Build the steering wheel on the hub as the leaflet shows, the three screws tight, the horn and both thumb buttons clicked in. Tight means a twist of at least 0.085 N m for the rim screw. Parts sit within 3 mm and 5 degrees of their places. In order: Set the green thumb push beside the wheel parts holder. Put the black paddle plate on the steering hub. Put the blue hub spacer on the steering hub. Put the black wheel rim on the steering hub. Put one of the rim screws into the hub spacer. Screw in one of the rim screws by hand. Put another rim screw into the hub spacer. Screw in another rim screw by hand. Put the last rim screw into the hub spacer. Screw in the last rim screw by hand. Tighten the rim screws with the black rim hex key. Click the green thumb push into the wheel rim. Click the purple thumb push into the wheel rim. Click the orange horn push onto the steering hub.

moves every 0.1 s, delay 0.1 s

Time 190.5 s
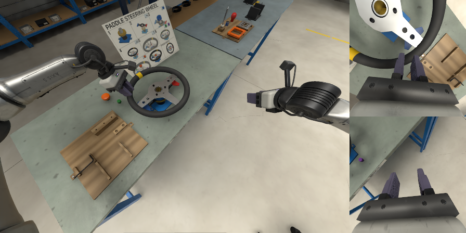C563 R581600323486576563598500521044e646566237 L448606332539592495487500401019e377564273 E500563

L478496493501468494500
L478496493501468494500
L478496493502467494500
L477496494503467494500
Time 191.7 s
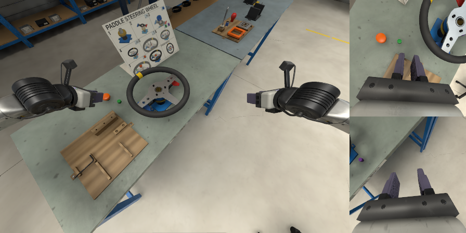C563 R581600323486576563598500521044e646566237 L420601324519578560595500470019e353565238 E500563

hold
hold
hold
B499500500
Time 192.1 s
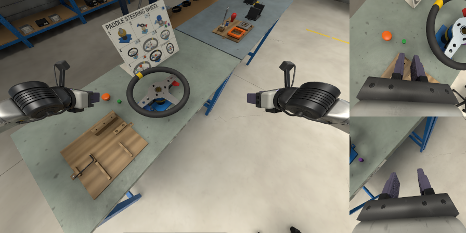C563 R581600323487576563598500521044e646566237 L417600323514576563598500479019e353565237 E500563

B495504503
B486512508
B475521514
L496501496 B466530519
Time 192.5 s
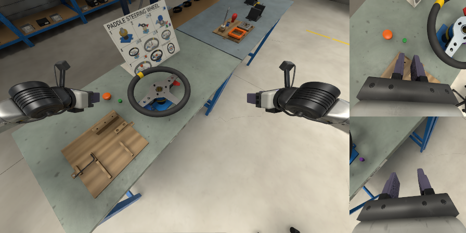C563 R581600324487576563598500521044e646566237 L418600323514576563598500479019e352566236 E500563

B459537523
B455541525
B453544527
B454545527
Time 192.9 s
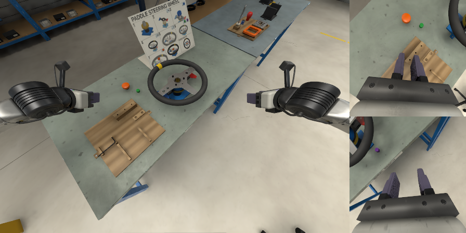C563 R581600323486576563598500521044e646566237 L417600323514576563598500479019e353565236 E500563

B457544526
B461541524
B468536521
B476528516
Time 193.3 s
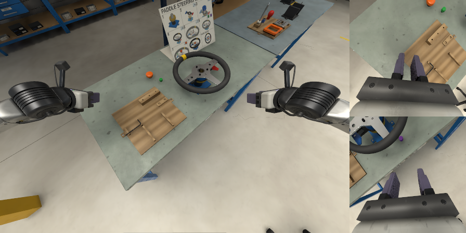C563 R581601323486576563598500521044e646566238 L417600323514576563598500479019e353565237 E500563

B484518510
B493508505
hold
hold
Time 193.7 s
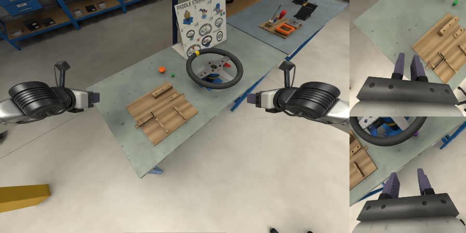C564 R581601323487576563598500521044e646566238 L417600323514577563598500479019e353565237 E500563

hold
hold
hold
hold
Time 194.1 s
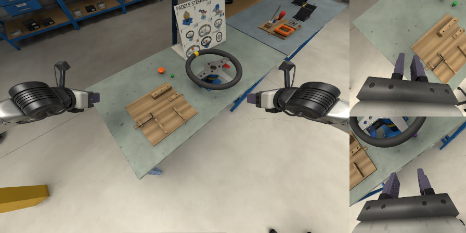C563 R581600323487576563598500521044e646566238 L417600323514576563598500479019e353565237 E500563

hold
hold
hold
R487504498497503501470
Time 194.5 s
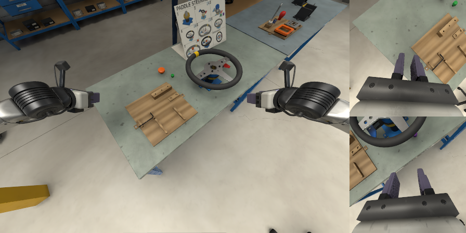C563 R581600323487576563598500521044e646566237 L417600323514576563598500479019e353565236 E500563

R473508497495506503500
R458512496493509504500
R452515495491511505500
R448516494490512506500e472498548
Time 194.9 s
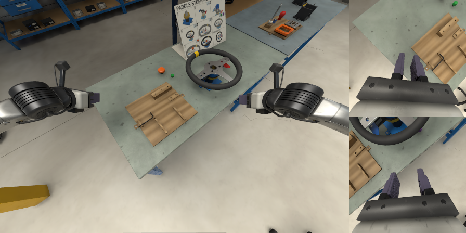C563 R571603322489580559599504513042e642566246 L417600323514576563598500479019e353565237 E500563

R447515494490513507500e469497547
R446515494491513508500e464500546
R446516494491512508500
R446516494492512508500
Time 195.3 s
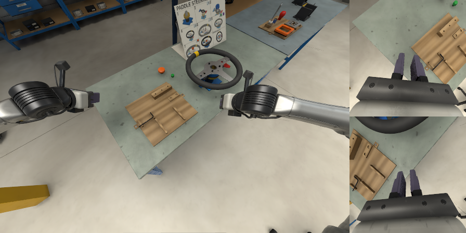C563 R549609320490586550599515494014e629565266 L417600323514577563598500479019e353565236 E500563

R446515495493512509500
R446515494493512510500e459511533
R447515494493513510500
R447515494494513510500
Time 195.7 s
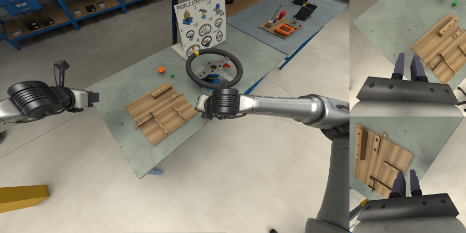C563 R527616317487590542593525474014e613569281 L417600323514576563598500479019e353565237 E500563

R446516495495512510500
R445515495495512511500e455518520
R446515495495512511500
R446514495496512511500
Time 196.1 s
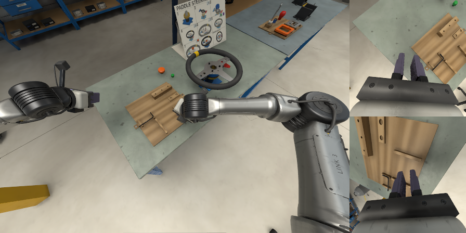C563 R504623315481591537582535455014e594577291 L417600323514577563598500479019e353565237 E500563

R446514495497512511500
R446514496498512512500
R449514496499512511500e459522503
R458514498499510509500e465518501
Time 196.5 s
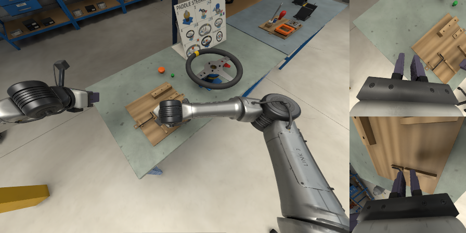C563 R481628313473589536567544440014e576587296 L417600323514576563598500479019e353565237 E500563

R468514501500507507500e473515499
R480517505
R490516506
R496511505
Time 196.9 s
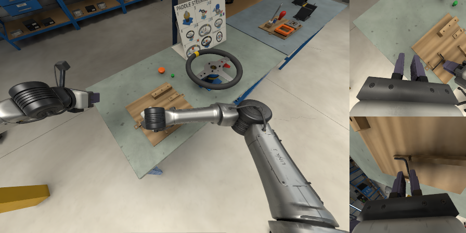C563 R467635313469587538555550433014e563594296 L417600323514576563598500479019e353565237 E500563

R499504502
hold
hold
hold
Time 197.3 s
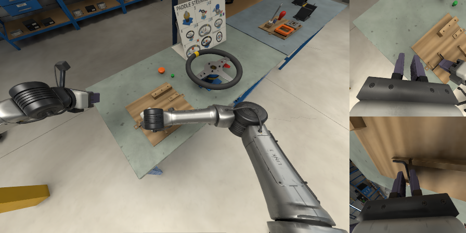C563 R466638314469587539555550433014e562596295 L417600323514576563598500479019e353565237 E500563

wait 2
R501502502500500501500
R502505504
R501506504
R499506503
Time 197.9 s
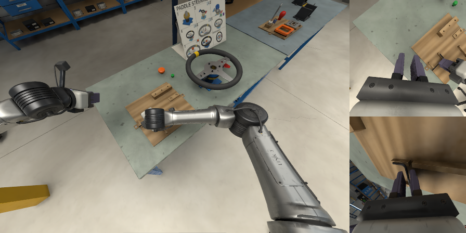C563 R466639315468586539555550433014e563596295 L417600323514576563598500479019e353565236 E500563

R498504502
R498503502
hold
hold
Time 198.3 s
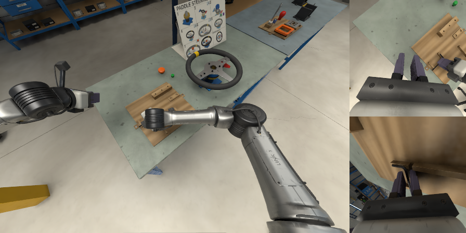C563 R466641316468586539555550433014e562598295 L417600323514576563598500479019e353565236 E500563

hold
R500500500500500500486
hold
hold
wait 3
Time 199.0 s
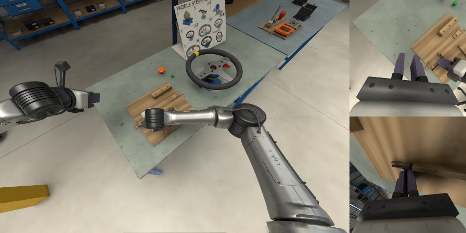C563 R466641316468586539555550433005e562598295 L417600323514576563598500479019e353565236 E500563

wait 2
R501492500
R501484500499499500500
R504480503498496499500
R509482507497493497500
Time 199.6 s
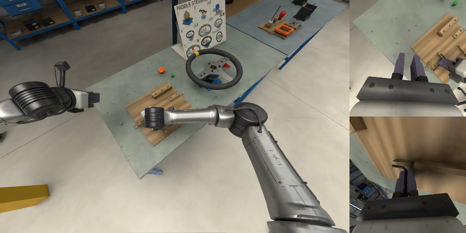C563 R466638316468587538555550433004e563596295 L417600323514576563598500479019e353565237 E500563

R519482514494486493500
R527480520491479490500
R532477524490474487500
R535476526491472486500
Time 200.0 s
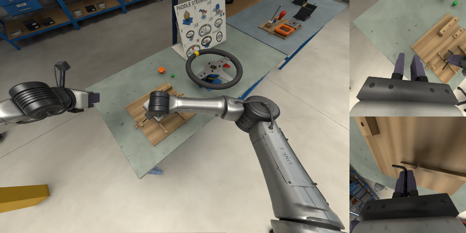C563 R473630321470592525571539442004e568588297 L417600323514576563598500479019e353565237 E500563

R536475527492472485500
R537475527494472483500
R537475527496471482500
R537475528497471482500
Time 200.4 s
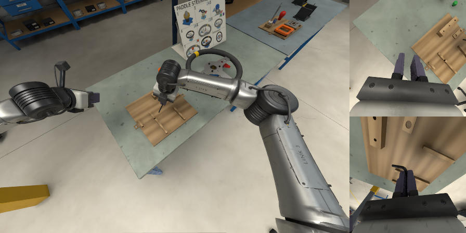C563 R488620332485599504595516472004e570576298 L417600323514576563598500479019e353565236 E500563

R537476529499472482500
R538476530501472482500
R538478531504471482500
R538481532506471483500
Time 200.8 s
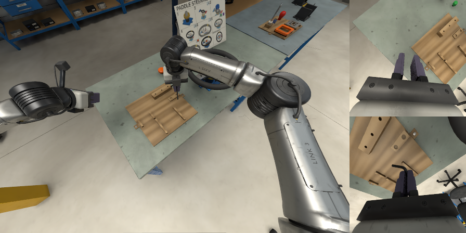C563 R503610344509600501599491513004e567566298 L417600323514576563598500479019e353565236 E500563

R538487533507471483500
R537491534508472483500
R536496534510472484500
R536499534512471486500
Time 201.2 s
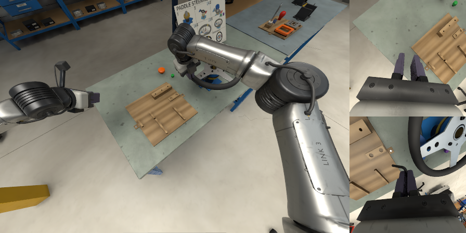C563 R519603358529594517580466549004e568559298 L417600323514576563598500479019e353565236 E500563

R537502535513471487500
R536502535514471489500
R534502535515471490500
R533502535517471492500
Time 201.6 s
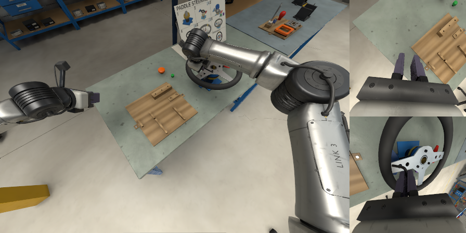C563 R534603373533582546547443567004e578557296 L417600323514576563598500479019e353565236 E500563

R533503534517471494500
R532503534517471495500
R530502533518472497500
R528502530517474499500
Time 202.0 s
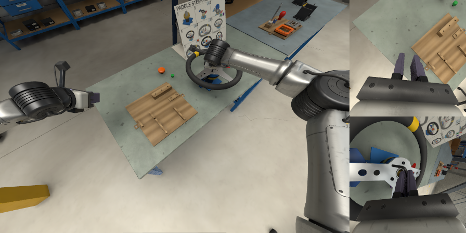C563 R548604387515566574513425564004e593560292 L417600323514576563598500479019e353565236 E500563

R520507521512480500500
R511511511508488501500e509511497
R503510504504494501500
hold
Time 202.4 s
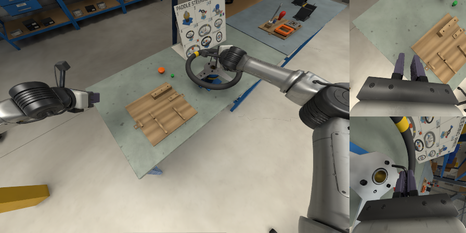C563 R557607396493551586496414551004e601566288 L417601323514576563598500479019e353566236 E500563

R500501501
hold
hold
hold
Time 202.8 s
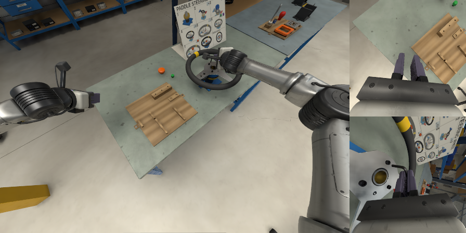C563 R557608397491550586495413550004e601567288 L417601323514576563598500479019e353566236 E500563

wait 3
R499501499500501500500
R497502499500502500500
R496503499501503500500
R496503500
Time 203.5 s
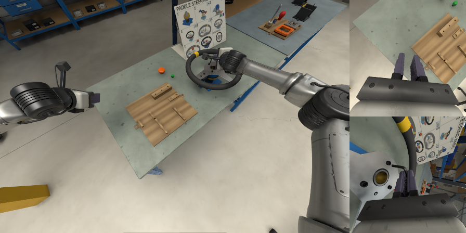C563 R557608397492550586496413550004e601568288 L417601323514576563598500479019e353566237 E500563

R498504500
R500504500
R501505500
R500505500
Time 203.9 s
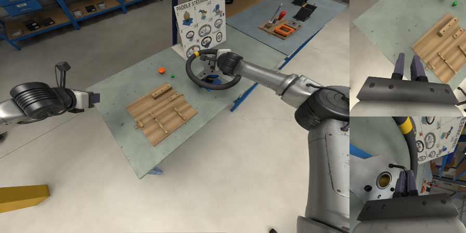C563 R555610397494549587496413549004e600569289 L417601323514576563598500479019e353566236 E500563

hold
hold
R500501498500506500500
R500501497500512500500
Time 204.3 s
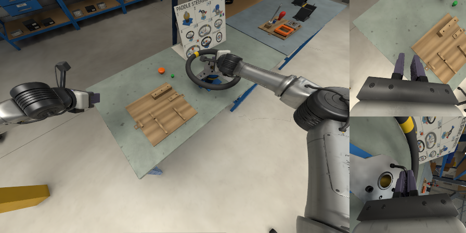C563 R556611397494549587497413549004e600570289 L417601323514576563598500479019e353566236 E500563

R500501496500516500500
R499501496499516500500
R499501496499517501500
R499501496500517501500
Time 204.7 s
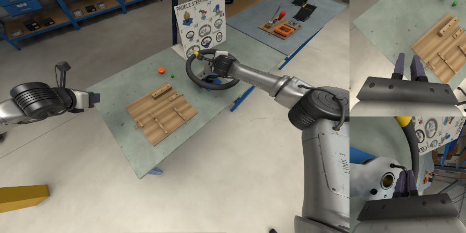C563 R556611395511549586506413549004e597571290 L417601323514576563598500479019e353566236 E500563

R499501496500516501500
R499501497500514501500
R499501497500511501500
R499501498500507501500
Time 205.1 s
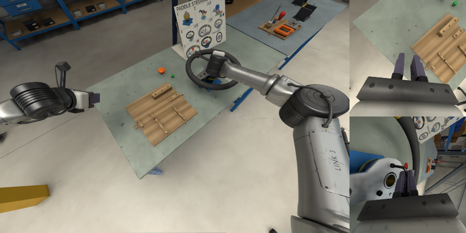C563 R556611394529549582516413546004e592572293 L417601323514576563598500479019e353566236 E500563

R499501499500504501500
hold
R500501501500496501500
R500501502500491500500
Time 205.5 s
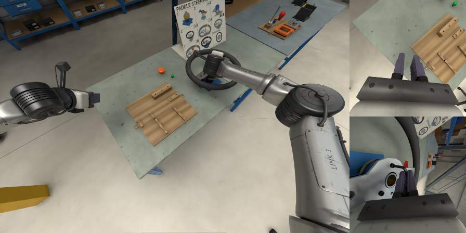C563 R555611393533549581519413545004e590572293 L417601323514576563598500479019e353566236 E500563

R500500502500492500500
R499498501
R499496500
R499494500e500493501
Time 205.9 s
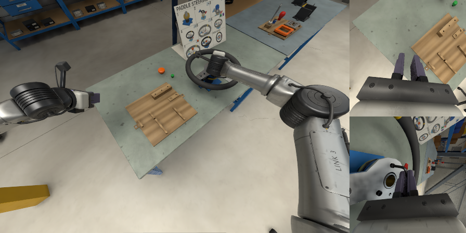C563 R556611394526549583515413547004e593572292 L417601323514576563598500479019e353566236 E500563

R499492500
R500491500
hold
hold
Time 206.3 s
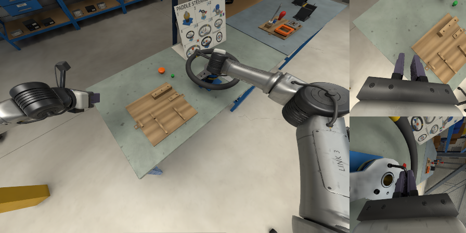C563 R555608394525549583515413547004e593569292 L417601323514576563598500479019e353566236 E500563

R500500500
hold
hold
R502500492499494500500
R504501483499488500500
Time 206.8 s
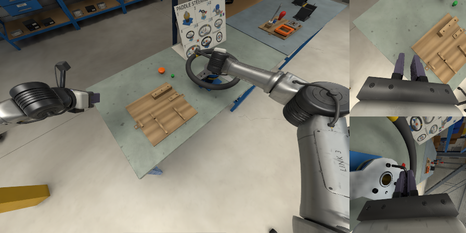C563 R555607394526549583515413547004e593569292 L417601323514576563598500479019e353566236 E500563

R507501477500483500500
R507501476500482500500
R505500479500485500500
R503500484500489500500
